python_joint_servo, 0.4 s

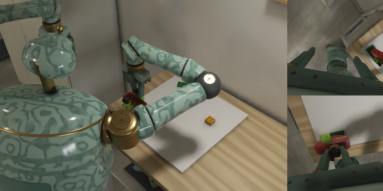R joints 120 53 -80 130 -116 126 67, 418 -203 931, 0 -1 -100, -53 -85 1, 30. L joints 149 34 -101 105 164 -116 108, 468 135 1036, 0 0 -100, 0 -100 0, 110. Torso joints 156. Base. Camera -535 -511 1822, 71 21 -67, 25 -97 -4
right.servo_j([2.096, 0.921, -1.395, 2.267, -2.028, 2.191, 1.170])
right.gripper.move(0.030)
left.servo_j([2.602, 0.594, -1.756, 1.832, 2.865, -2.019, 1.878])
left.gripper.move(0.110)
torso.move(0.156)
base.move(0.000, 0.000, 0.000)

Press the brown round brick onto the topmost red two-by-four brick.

right.servo_j([2.053, 0.879, -1.385, 2.278, -2.042, 2.161, 1.271])
right.gripper.move(0.000)
